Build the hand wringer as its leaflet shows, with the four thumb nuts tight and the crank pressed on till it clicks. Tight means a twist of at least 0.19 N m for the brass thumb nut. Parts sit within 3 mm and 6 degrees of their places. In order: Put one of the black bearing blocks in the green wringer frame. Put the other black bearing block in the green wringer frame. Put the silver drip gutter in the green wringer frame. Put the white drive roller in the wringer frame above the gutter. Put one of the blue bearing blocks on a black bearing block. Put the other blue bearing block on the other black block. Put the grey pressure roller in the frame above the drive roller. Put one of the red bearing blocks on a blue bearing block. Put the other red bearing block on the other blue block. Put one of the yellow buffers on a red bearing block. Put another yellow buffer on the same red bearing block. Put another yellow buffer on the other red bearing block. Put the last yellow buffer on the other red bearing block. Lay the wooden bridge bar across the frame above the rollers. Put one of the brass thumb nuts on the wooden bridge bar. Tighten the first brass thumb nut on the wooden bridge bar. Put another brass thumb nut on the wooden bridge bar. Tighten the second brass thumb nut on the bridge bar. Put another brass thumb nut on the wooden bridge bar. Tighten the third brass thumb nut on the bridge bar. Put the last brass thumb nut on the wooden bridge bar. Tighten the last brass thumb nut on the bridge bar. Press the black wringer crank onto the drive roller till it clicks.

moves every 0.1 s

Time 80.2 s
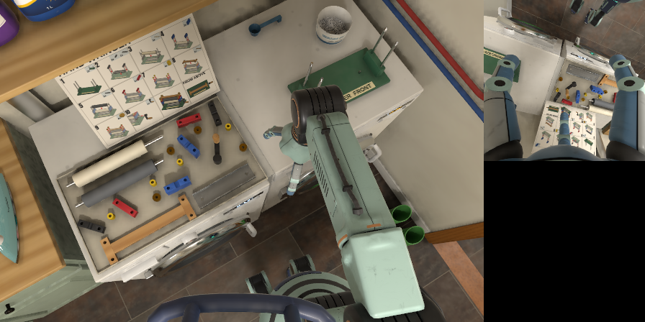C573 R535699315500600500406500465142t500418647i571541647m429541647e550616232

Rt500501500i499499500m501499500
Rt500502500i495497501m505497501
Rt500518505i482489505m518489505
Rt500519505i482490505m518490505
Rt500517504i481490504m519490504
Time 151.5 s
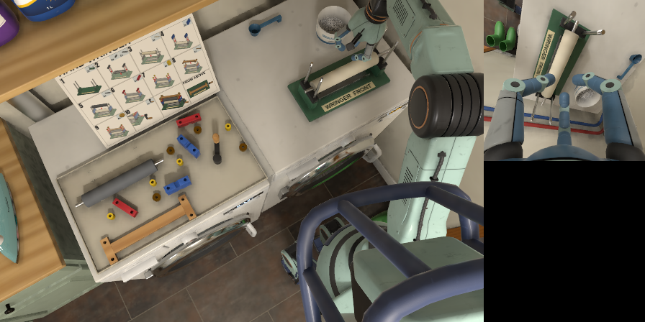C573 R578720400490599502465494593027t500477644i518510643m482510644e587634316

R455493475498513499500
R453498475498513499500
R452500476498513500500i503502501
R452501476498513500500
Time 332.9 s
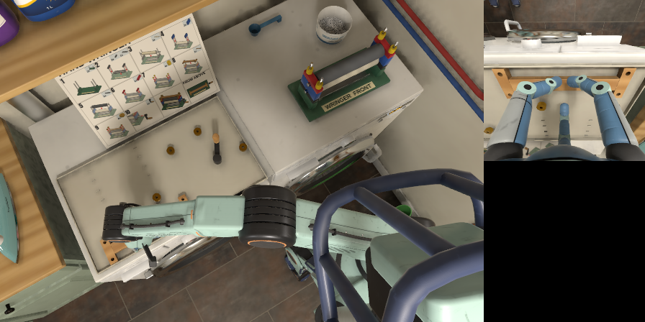C573 R438767277500600500400500501036t500487646i512507646m455526647e516666275

R501521502
R500518501
R500515500
R501511500
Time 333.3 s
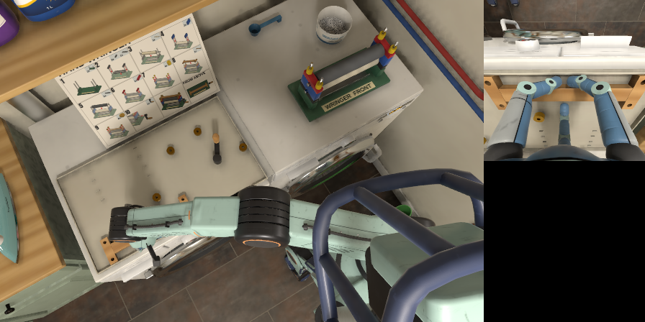C573 R438775278500600500400500501036t500487646i512507646m455526647e514670276

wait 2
Ri501500501
hold
R500501500t500502500i498499500m505497500
Rm510494500
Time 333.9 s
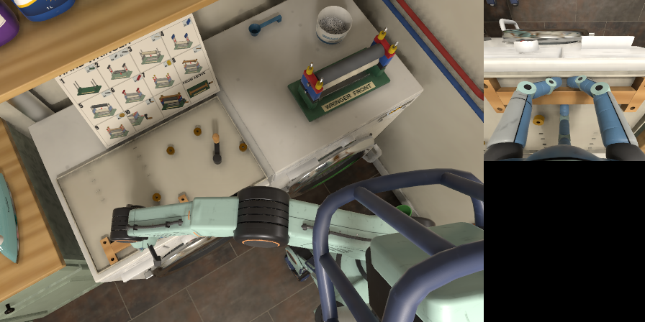C573 R438776278500600500400500501035t500487646i511507647m456526647e514670276

Rt500502500m510494500
R500500500m506496500
Rt500506497i493495496m507496499
Rt500514492i482489488m519489495
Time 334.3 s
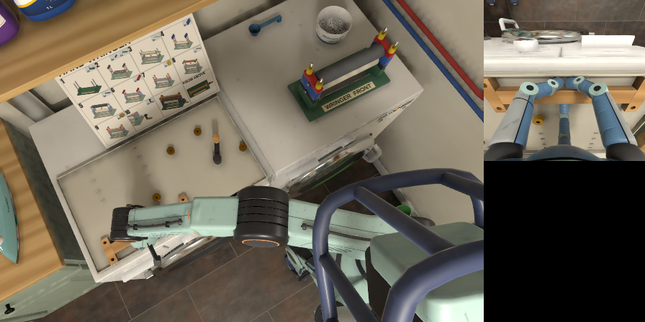C573 R438776278500600500400500501024t500492645i506504645m461523647e514670276

Rt500521486i474485478m531482488
Rt500518488i478486481
Rt500511494i485489489m521488494
Rt500518488i477485480m531482488
R502498498t500519487i476483478m532481487
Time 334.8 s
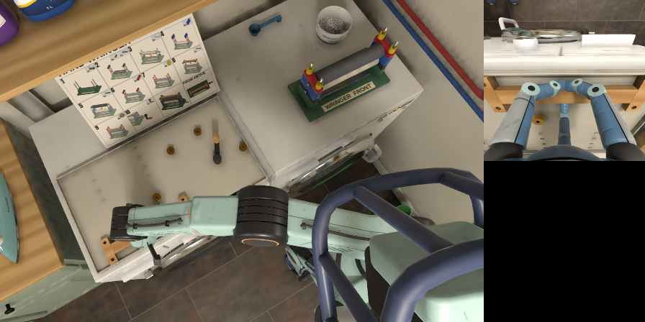C573 R438776278500600500400500500019t500495643i503505643m464521646e514670276

R508486503t500519487
R515474509
R525470519
R533473529
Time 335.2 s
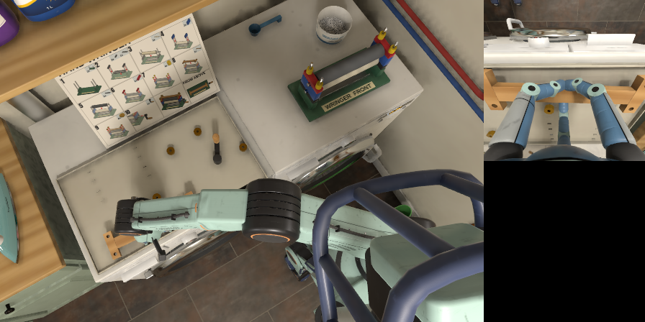C573 R444768283500600500400500500017t500495643i504504644m464519646e519661279

R536476533t500517489i477485481m528486489
R537478534t500520487i475484477m532484487
R538479534m530486488
R538479535i474484476
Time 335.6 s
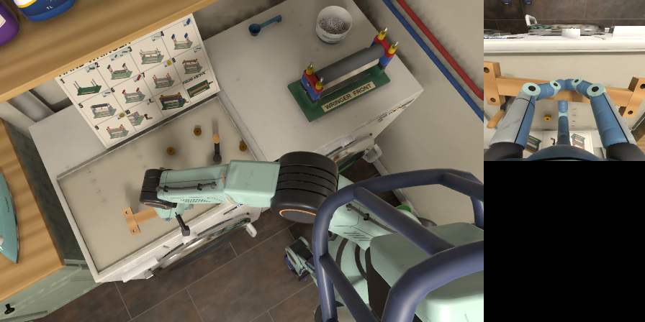C573 R460758297499600500400499501016t500495644i505503644m466517645e532647286

R537479534
R537479534501501499500
R538479534
R538479534
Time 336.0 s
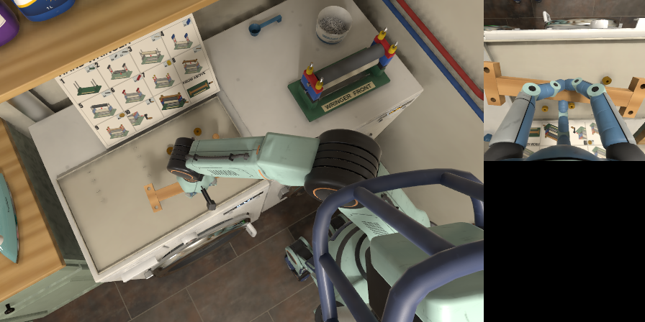C573 R477749312499600500400499501016t500495644i505503644m466517645e546637291

R537480534
R537480534
R538479534
R538479534
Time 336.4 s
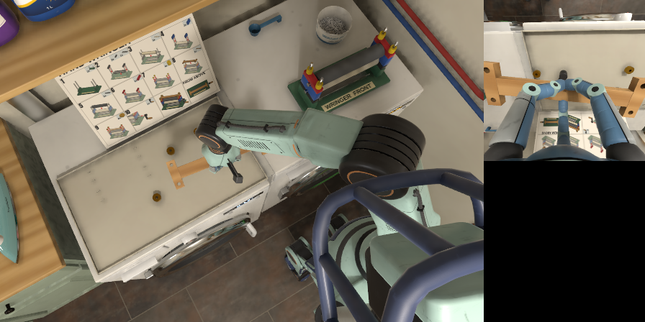C573 R491742325499600500400499501016t500495644i505503644m466517645e558630293

R538479535
R537479534500501499500
R538479534
R538479535
